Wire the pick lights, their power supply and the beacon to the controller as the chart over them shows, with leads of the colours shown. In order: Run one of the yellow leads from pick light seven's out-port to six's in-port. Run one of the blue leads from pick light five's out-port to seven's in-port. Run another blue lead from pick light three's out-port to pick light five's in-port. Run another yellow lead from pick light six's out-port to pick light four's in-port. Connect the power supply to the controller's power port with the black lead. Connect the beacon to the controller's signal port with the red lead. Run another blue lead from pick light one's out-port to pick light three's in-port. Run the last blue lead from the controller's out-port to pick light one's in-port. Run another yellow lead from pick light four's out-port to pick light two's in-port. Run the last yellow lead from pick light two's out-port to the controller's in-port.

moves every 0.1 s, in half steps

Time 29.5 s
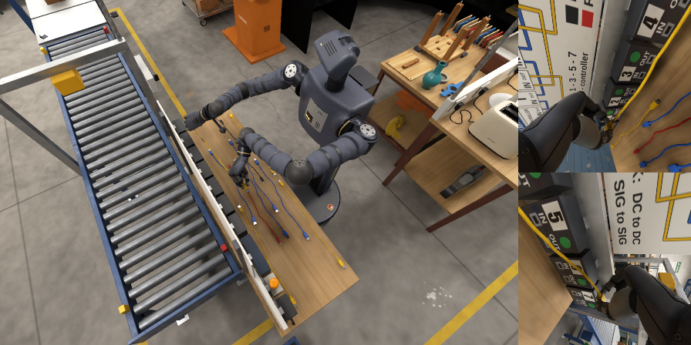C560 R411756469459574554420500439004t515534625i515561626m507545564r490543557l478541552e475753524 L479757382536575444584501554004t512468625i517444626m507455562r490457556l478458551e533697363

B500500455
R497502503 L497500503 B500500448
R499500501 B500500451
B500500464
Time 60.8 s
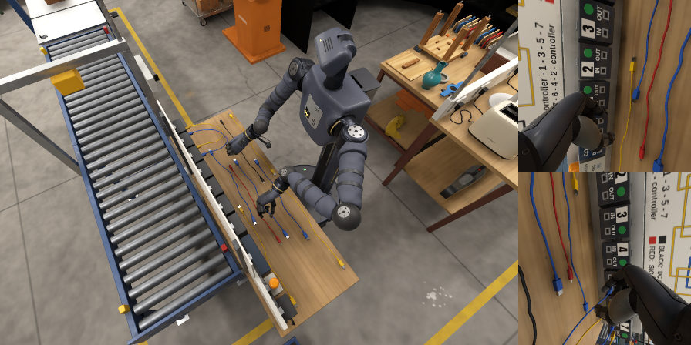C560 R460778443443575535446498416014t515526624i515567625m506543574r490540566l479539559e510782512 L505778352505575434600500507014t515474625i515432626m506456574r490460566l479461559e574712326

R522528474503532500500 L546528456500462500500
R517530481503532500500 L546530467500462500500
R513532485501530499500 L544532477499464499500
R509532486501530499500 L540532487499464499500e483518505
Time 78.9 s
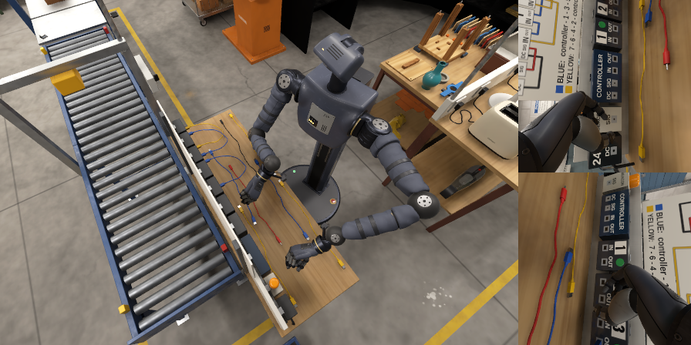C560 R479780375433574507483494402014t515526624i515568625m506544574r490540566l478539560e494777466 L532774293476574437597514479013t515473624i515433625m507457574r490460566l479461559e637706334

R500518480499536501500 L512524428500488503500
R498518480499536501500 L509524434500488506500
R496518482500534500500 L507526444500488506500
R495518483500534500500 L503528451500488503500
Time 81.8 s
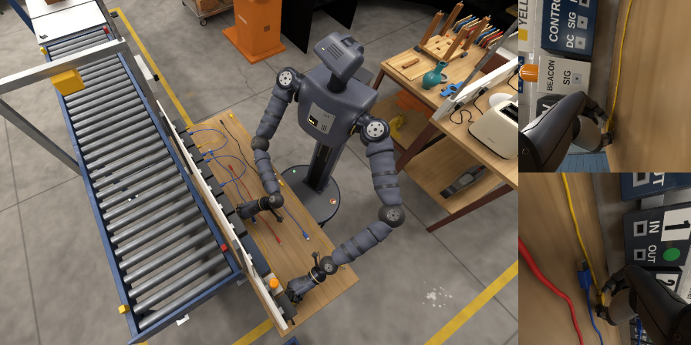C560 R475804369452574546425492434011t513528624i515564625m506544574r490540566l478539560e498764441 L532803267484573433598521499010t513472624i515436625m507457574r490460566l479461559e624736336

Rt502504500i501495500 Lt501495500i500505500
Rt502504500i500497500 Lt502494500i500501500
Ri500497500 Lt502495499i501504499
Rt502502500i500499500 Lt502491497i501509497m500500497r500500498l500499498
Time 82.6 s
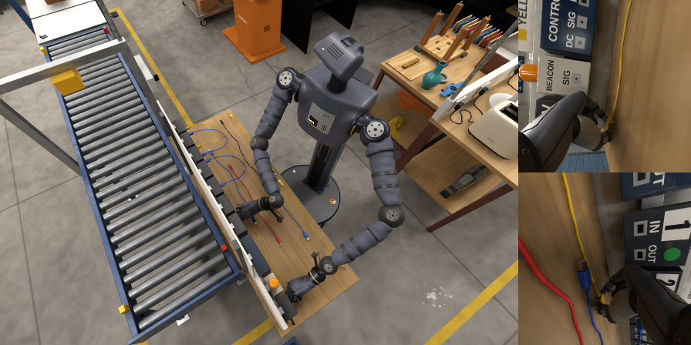C560 R475804369452574546425492434005t513531624i516558625m507544572r490540564l479540558e498763441 L532803267483573433598521499006t514469624i516439625m507457570r490460563l479460556e623736336

Rt502510497i501493498m500500497r500500497 Lm500500497l500500498
R500502500t502506499i500497500m500500497l500500498 L503502500m500500497r500499498
R506500503m500500497r500500497l500500498 L511500506
R513500507i501495499m500500497l500500498e491498503 L522500515i500505499m500499498l500499499
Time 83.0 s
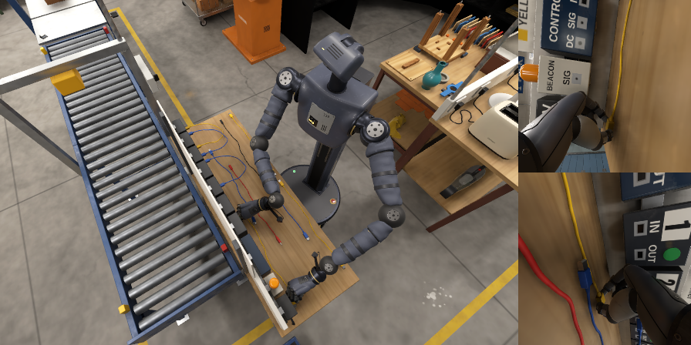C560 R475804369452574546425492434005t513532624i516559626m507544568r490540561l479540555e498764441 L533803268483573433598521499006t514468624i516439625m507456567r491460560l479460554e625736336

R517500512t502507498i501492497m500500497r500501498l500501498e489496503 L532500519r499499499
R518500513t502505499i501493498e491498503 L535500519t501497499i500504499
Rt500502500i500498500m500500501r500500501l501500500 L524500513t500499500i500501500m500501501r501500500
R504500502t500499500i500502500m500500502l500499501 Lt500501500i501499500r501501501l500501501
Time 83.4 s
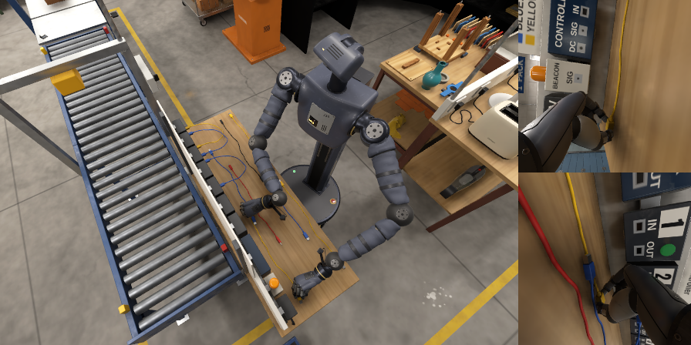C560 R478804371452574546425492434005t514532624i516559626m507544566r490541559l478541553e496763442 L539803271483573433598521499006t514468624i515439625m507456566r490459559l479459553e633737337

Rt500498500i500503500 Lt500502500i500498500
Rt500497500i500504500 Lt500504500i500497500
Rt500496500i499504500 Lt500504500i500496500
Rt501493500i499506500m500500502r500500502l501500502 Lt500504500
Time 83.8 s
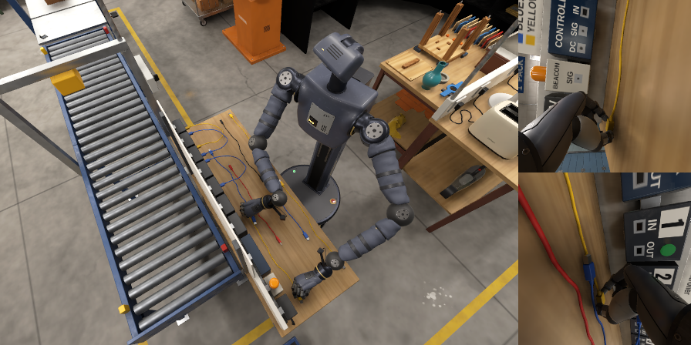C560 R478804371452574546425492434010t513529624i515563626m507544568r490540560l478540554e496763442 L539803271484573433598521499010t513471624i516435626m507457567r491460560l478460554e633737337

Rt502493500m500499504r500501503 Lt501504500
Rt502494500r500501503
Rt503496500m499499503r500500502l500500502
Rm499500502r500500502 L500500500500498500500
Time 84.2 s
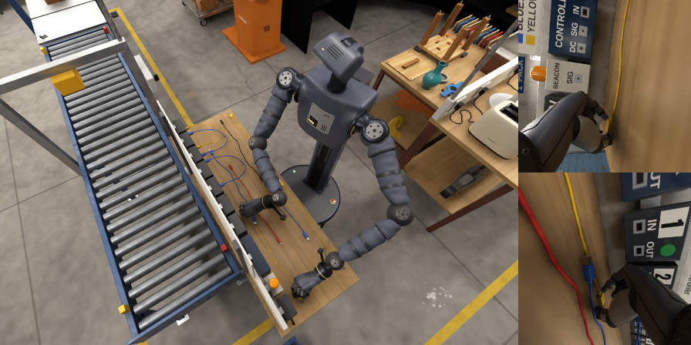C560 R478804371452574546425492434017t514523624i515568626m507543572r490541564l479540557e496763442 L539803271483573433598521499014t513473624i516433626m507457567r491460560l478460554e633737337

R503496497500502500500m500500502r500500502l500500502 L497494503501492499500
R503490494501506499500t503498501i500499500r500500502e499484484 L494490506502486496500t501502501
R502488493503508497500t502499501e499478479 L491488505503478492500t501500501m500500501r500500501l500500501e480476488
R499488493503510497500t499504500l500499501e503478477 L491490505503472489500m500500504r499500502l500500502
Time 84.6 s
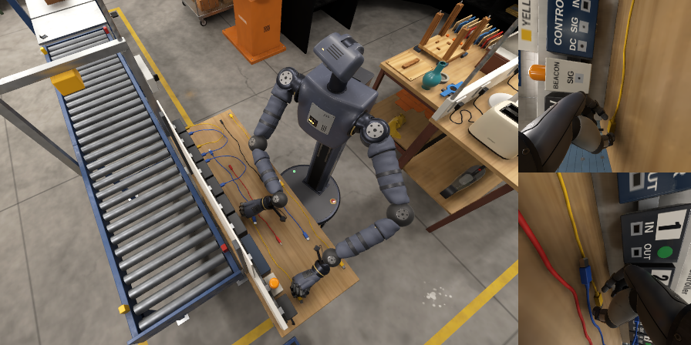C560 R479802370454574549423494437019t516521624i515567626m507543574r490540566l478540559e496760439 L539802272493574433598518509015t514475625i516433626m507457567r491460560l478460555e631734336

R500490494502512496500t499505500e506480478 L490490504502470487500i499500500m499500506l501501503
R500490494502512496500e506480480 L493494504503468486500m500500502r499500502
R502490496503512497500e506480480 L491490505505468487500m500500502r500500502l500500502
R502490496503512497500e508480479 L493492504505468487500m500500502r500500502l500500502
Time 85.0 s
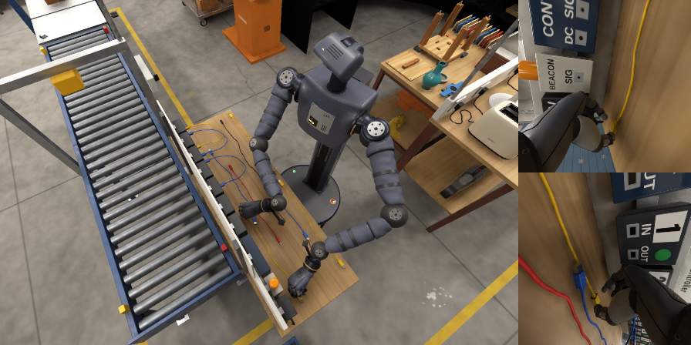C560 R479800369461575554417497444014t516526624i515567626m507543574r490540566l478539560e497756434 L538800273515575436594508532014t514474625i515433626m507457571r490460563l479461558e623732334

R500490494502510496500e506480480 L493492504502468487500r500500502
R500490494502510496500e506480480 L491492503502472487500m500500502r500500502
L494494503502482493500m500499501l500500501
hold
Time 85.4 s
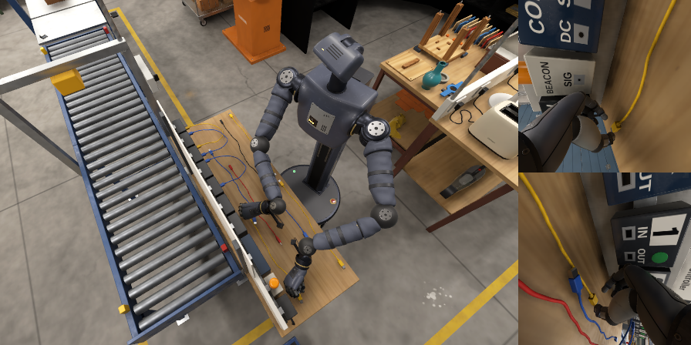C560 R480798368466575557414500450014t516526624i515567626m507543574r490540566l478539560e498752431 L537798274532575442587501549014t515474625i515433626m507457574r490460565l479461559e614732334

hold
hold
R498506504500502500500 L504506496499512499500
R494514508500504500500e496498501 L507512493499524499500
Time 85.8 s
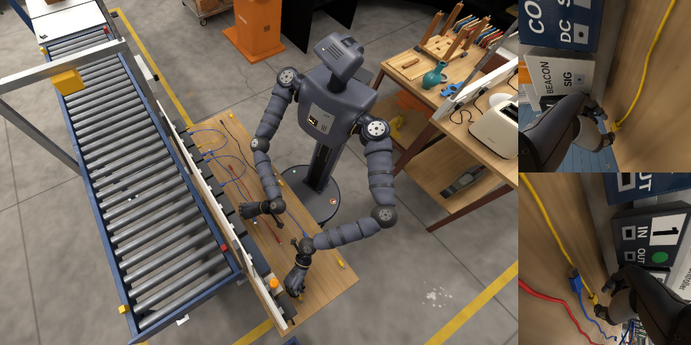C560 R480798368466575557414500450014t516526624i515567626m507543574r490540566l478539560e499753431 L537798274533575442587501549015t515474625i515433626m507456574r490460566l478461560e615732334

R496520510e494500503 L510520493500520500500
R497520506e497500500 L507522496500512500500
R500520503e500500500 L501522499
R499516501e502496496 L500516497500502500500
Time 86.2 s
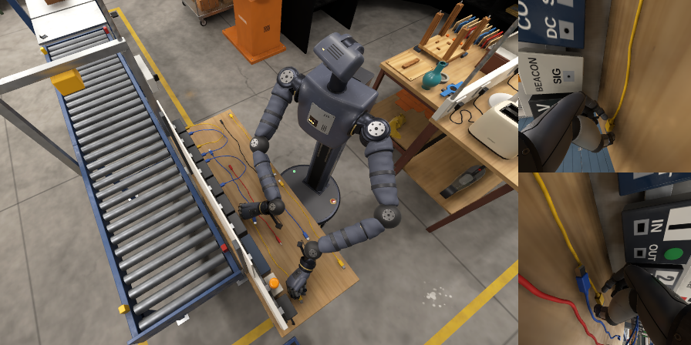C560 R479803370467575558413500451014t516526624i515567626m507543574r490540566l478539560e498752431 L539803272526574438592500538015t515474625i515433626m507456574r490460566l478461560e618733334

R499510501501500499500
hold
Ri500500499 Li500499500
Rt501504500i501494499 Lt501494500i501505500
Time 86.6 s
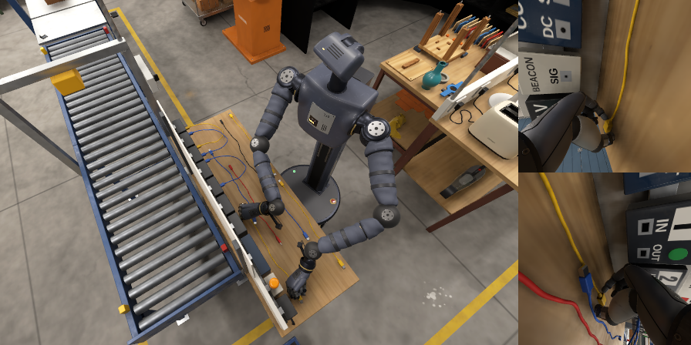C560 R479804370467574558413500451014t515526624i515567626m507543574r490540566l478539560e498752431 L538804272525574438593500538015t514474625i515433626m507456574r490460566l478461560e617733335

Lt501493500i501506500
Rt501505500 L500504500i501507500
Rt501505500i501495500 Lt501494499i501508499
Rt500505500 Lt501494499i501508499
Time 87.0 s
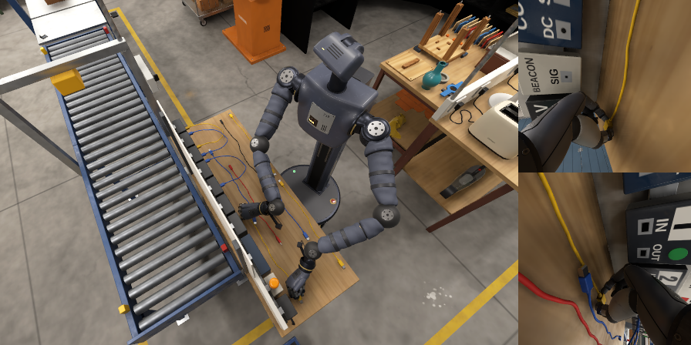C560 R479804370467574558413500451008t515530625i515563625m507543574r490540566l478539560e498752431 L538804272525574437593500537006t515467625i515438626m507456574r490460566l478461560e617733335

Rt501505500i501495500 Lt500497500
Rt500505500i500494500 Lt500494498i501508497l501500499
Rt500502499i500497499 Lt501489496i502513495m500500497r500500497l501500498
Rt501507497i502491497m500500499r500500499l501500499 Lt502484494i503517494l501500497
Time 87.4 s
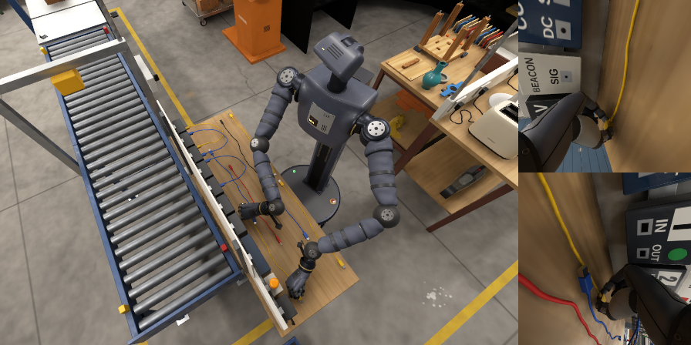C560 R479804370467574558413500451004t515534625i515562627m507543574r490540566l478539560e498752431 L538804272525574437593500537003t515466624i515440626m507456573r490460565l479461559e617734335

Rt502513495i503486494m500500497r500500497l501500497 Lm500500497r500500497
R501504501t502516495i503482494 Lm500500497r500500497l501500497
Ri503483494m500500497r500500497l501500497 Lm500500497r500500497
R503502500t501514495m500500497r500500497l501501497 L501502501m500500497r500500497l500500498
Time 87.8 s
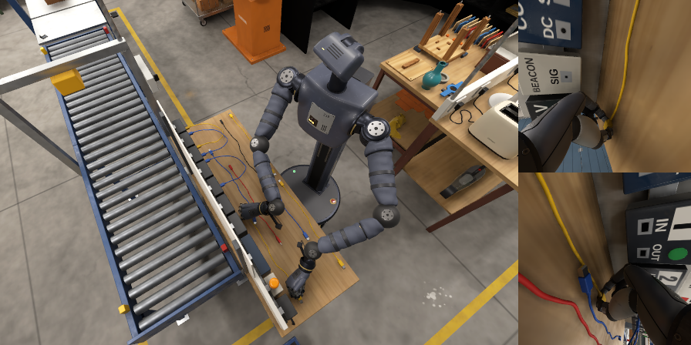C560 R479804370467574558413500451002t515535624i515561626m507543570r490540562l479539556e498752431 L538804272525574437593500538003t515465624i515440626m507456569r490460561l480461555e617734335

R500494500m500500497r500500497 L501494501m500500497r500500497l500500498
R501482499m500500497r500500497l500500498e489488497 L500484500
R501468499t501512496i502486495m500500497r500500497l500500498e482474492 L499468501t501490497i502512496m500500497r500499498l500499498
R503460497t501507498i501491497m500500497l500500498e482466490 L497458506t501494498i501508497m500500497
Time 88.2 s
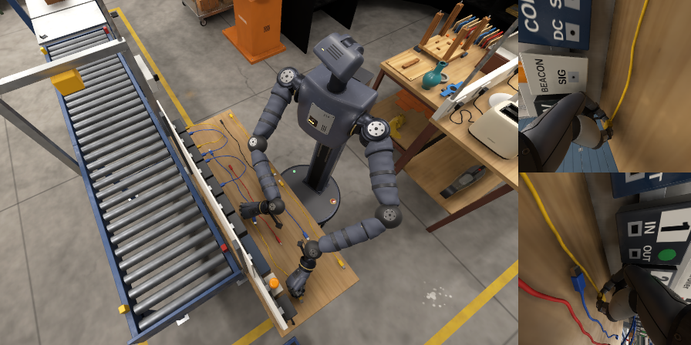C560 R479799369467574559413500451002t515535624i516560626m507544567r491540559l479540553e496749430 L538799272525574438593500538003t515466624i516440626m507456565r490460558l479461553e619732334

R504458493t501506499i501492498m500500497r500501498l500501499e488464487 L497456508l500499499
R506464492m500501498e492468486 L496464510i501507498r499498499l500499500
R503478494t501507498i500493498r499502499l500501500e496480490 L497478506t501492498l500499500
hold
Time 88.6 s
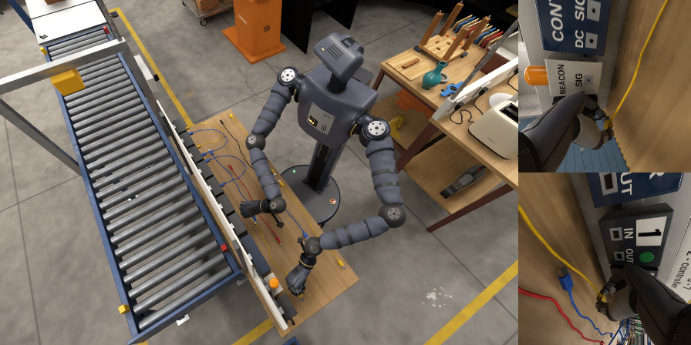C560 R480793368468574559413500451004t515534624i515560626m507544564r490542557l479541552e494743428 L538793274525574438593500538004t515467624i516440626m507456564r490458557l478459552e620729333

hold
R500500500
R501496501 L499496501
R504482504500496500500e484486504 L503482506500504500500
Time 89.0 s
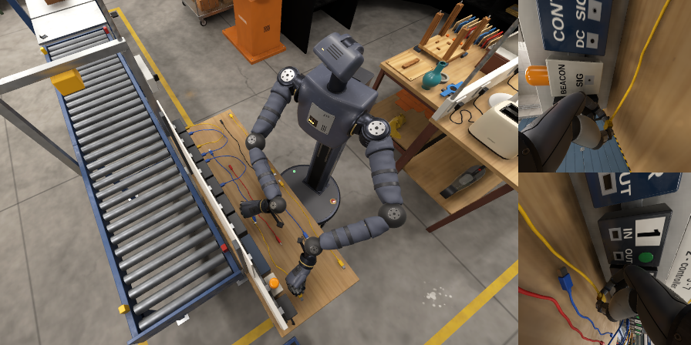C560 R480792368468574558413501451004t515534624i515560626m507545564r490542557l479541552e494743428 L537792274525574438593500537004t515466624i516440626m507456564r490458557l478459552e620728333

R507464510499490501500e467472509 L507464513500510500500
R507446521500484500500e451464519 L506446527500514500500
R506434533500480500500e439444525 L502434542500518500500
R500432547500476500500t501508498i501492498e430424531 L491432561501522501500
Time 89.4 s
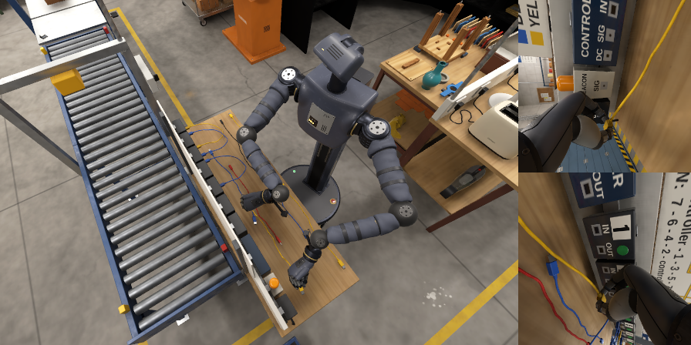C560 R481780373459575553420499439004t515534624i515560626m507545564r490542557l479541552e484734431 L538780281517574435597500526004t515466624i516440626m507456564r490458557l478459552e627723333

R494436558500476500500t502510497i502490497r500501499l500501499e428422543 L483434575501522501500t501491498i501509497
R483442560500476497500t502511497i502489496m500500499e432426553 L474442586501522499500t501490497i501511496l500499499
R473450559500478497500t502513496i502487495e438426559 L468452591501520499500t502488497i502512496m500499499r500499499
R466460560501480499500t501514495i502486495e445438564 L464460592501518501500t502486496i502513496
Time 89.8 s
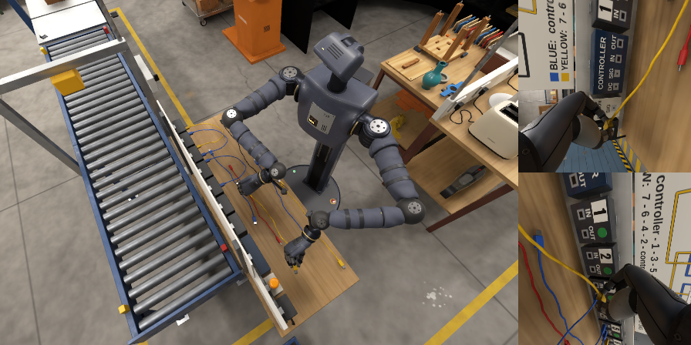C560 R477769386451575544433499426003t515534624i516560625m507545563r490543557l478542551e469718442 L532769300507575434599500510004t515466624i516440625m507455563r490457556l478458551e631718333

R466466560501480499500t501516495i502485495e450456569 L462466594501518501500t502488496i502512496
R466470560501480499500 L459470594500518500500t501490497i501510497e473492495
R465474561500482500500t502511497i502490497r500500499 L458474595500518500500t501489496i502512496e462490495
R463478563500482500500t501506498i501493498 L455480595501518501500t501493498i501507498e456490495
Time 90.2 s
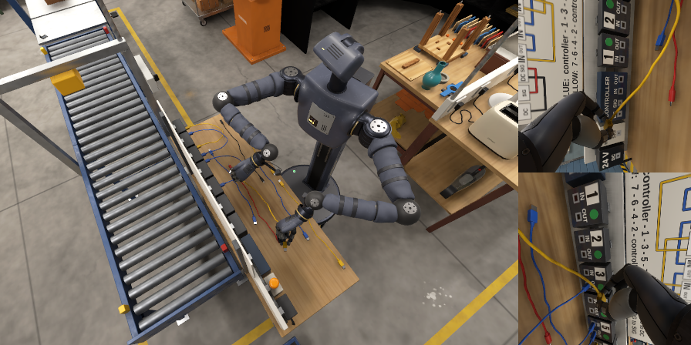C560 R470763397445575537443499418003t515534624i516560626m507545563r490543556l478542551e459709459 L523763317498574433600501498004t515466624i516440626m507455563r490457556l478458551e626716332

R463486566500482500500 L455488595501516499500
R462488564500482500500m500500501r500500501 L452486595501516499500m500501501
R463490563500482500500 L452488595501518501500r500500501l501501501
R463492566501482499500 L452492595501518501500
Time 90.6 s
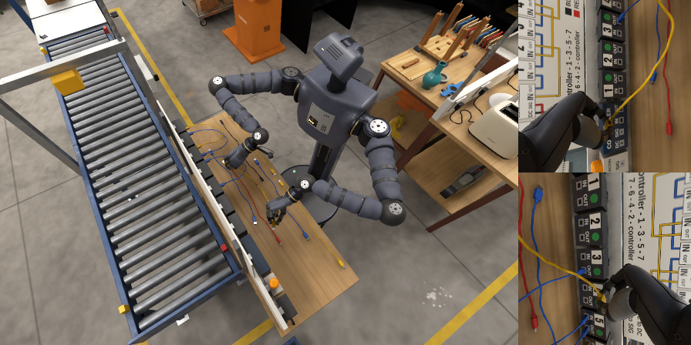C560 R462760410441575529455499411004t515534624i516560626m507545564r490543557l478542551e453706481 L513760338489575435599501485004t515466624i515440626m507455564r490457556l478458551e614717331

R463494566501480499500 L451496594500516500500e425502505
R460498565500480500500 L450498595500516500500e421502509
R462502567499482499500 L448500593501518501500e420502515
R462504567499482499500 L447504592501518501500
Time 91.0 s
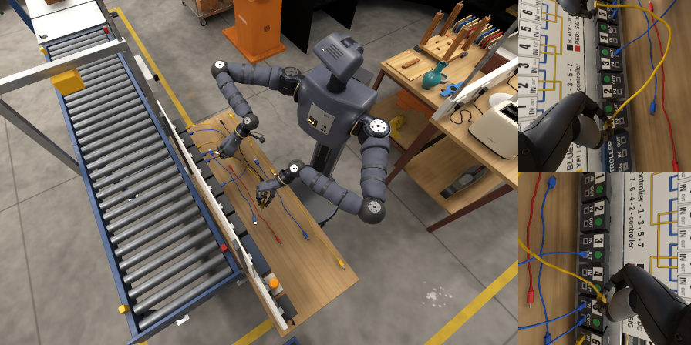C560 R452760426437576519470499404004t515534624i516560626m507544564r490543557l478542551e453707508 L500760362480575437596502471004t515466624i515440626m507456564r490457557l479459552e597717333

R462506567500480500500 L448506591500518500500
R460508568500478500500 L448508591501518501500
R460512568499478499500t501509498i501492498 L447512589501520501500
R460516568499478499500t501511497i502490497m500500499r500500499 L445516588501522501500e430512536
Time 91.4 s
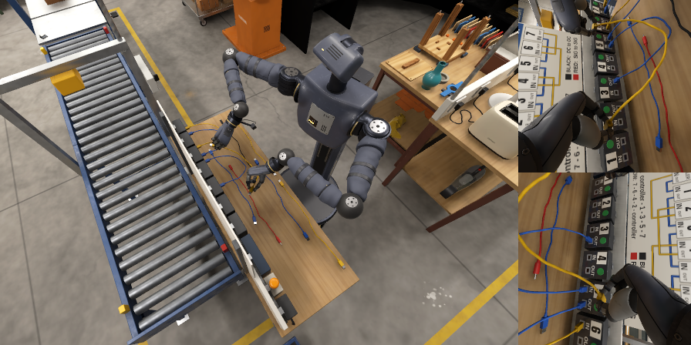C560 R443762441435576508486499401003t515534624i515560626m507544564r490543557l478542551e464710536 L488762381471576441591502458004t515466624i515440626m507456564r490457557l479459552e580720339

R460520568500476500500t501512497i502488496 L444520586500522500500e431512541
R460524568500474500500t501513496i502486495 L441522583501522501500t501491497i502509497e435512542
R460528568499472499500t501515495i502485494 L443526582501524501500t501490497i502511497r500500499l500499499
R463530566499470499500t502516495 L444530575501526501500t501488496i502512496m500499499
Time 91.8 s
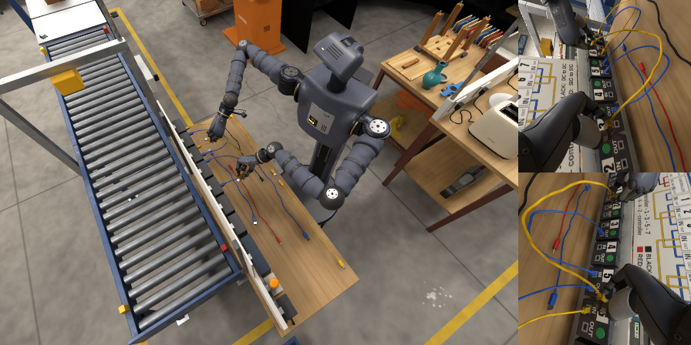C560 R435768455435576495506499400003t515534624i516560625m507544563r490543556l478542551e481712555 L475767400461576447582502443003t515466624i516440626m507456564r490457557l478458552e566723349

R466532560499470499500 L446532565501526501500t501486496i502514495
R471528547497474500500r500501499 L455530548501524501500t501484495i502516494
R478522535499478501500t502514496i502487496 L468524533501520501500
R484520526500480500500t501509497i501491497 L474522522501516501500
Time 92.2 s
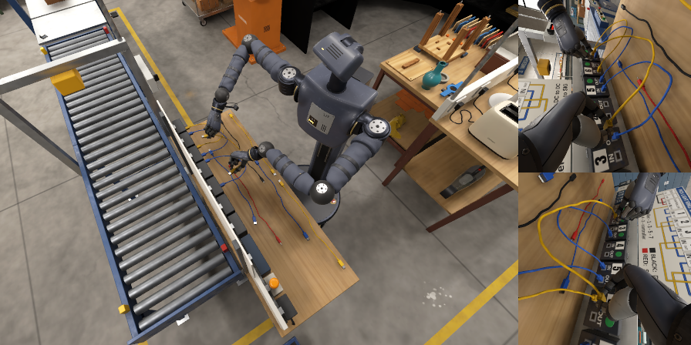C560 R429774465437576483524498403003t515535624i516560625m507544563r490543556l478542551e488708560 L465773410453576455572503430003t515466624i516441625m507455563r490457556l478458551e559726356

R485520525500482500500t501506498i501493498 L475520521501516501500t502486495i502514495e487500512
R481524526500480500500r500500501e501510501 L474522519501520501500t501491497i501509497r500499499
R481526526500474500500t501507498m499500501 L471526519501524501500t501493498i501507498
R481528521499470501500r500499501 L469530513501524501500t501492498
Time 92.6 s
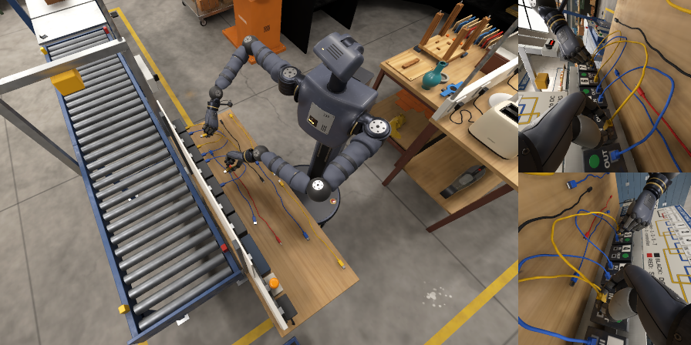C560 R425779470441576473540498408004t515534624i516560625m506544564r490543557l478542551e488710560 L459779415446575463560504420004t515467624i516440626m507455563r490456556l478458551e556726359

R474528511499472501500 L469532505501522501500i501508498m500501501r500501501
R467526501500476500500 L469526496501520501500t501490497i501510497r500501500e491502511
R466518491500486500500 L469518488501512501500t502489497i502512496e491506511
R468510484 L471510484t501493498i501508497e493512513
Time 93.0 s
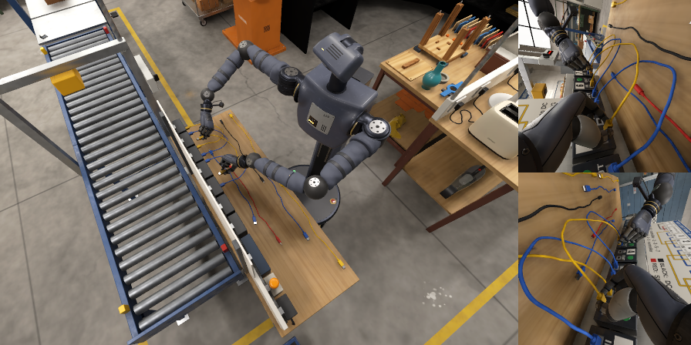C560 R418784469445576464552497415004t515534624i516560625m506544564r490542557l478542551e482714556 L452784414441575470551505414003t515466624i516440626m507456564r490457556l478458551e553727362

R475504485 L475502485i501507498e494512511
R483498488 L482500490500500500500r500500501l500501501e497510508
R492498494 L492500494
hold
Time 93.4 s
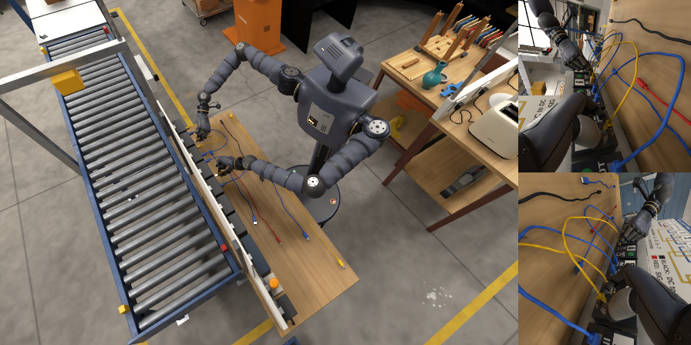C560 R415784467445576464552498415004t515534624i516560625m506544564r490542557l478542551e478713553 L448784412442575470551505414004t515466624i515440626m507456564r490458557l478459552e552729363

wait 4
L501500499
hold
hold
hold
R499500499500498497500 L499500496500502497500
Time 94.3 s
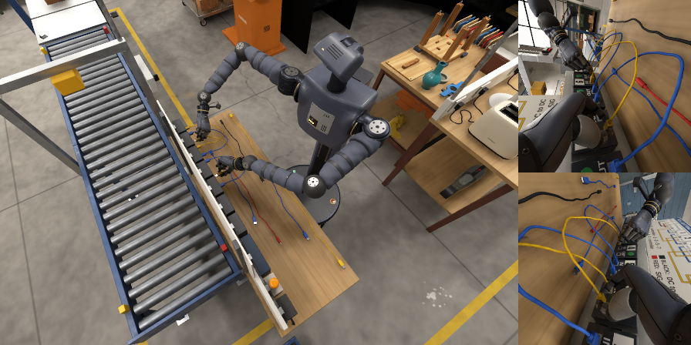C560 R415784467445576464552498415004t515534624i516560625m506544564r490542557l478542551e478713553 L448784412442575470551505414004t515466624i515440626m507456564r490458557l478459552e552729363

R496500498500498494500 L494498494502504496500e494490503
R494500497 L493498496503502497500e501502501
R496500496 L494498497e500508503
R496500496 L496500496e500510503
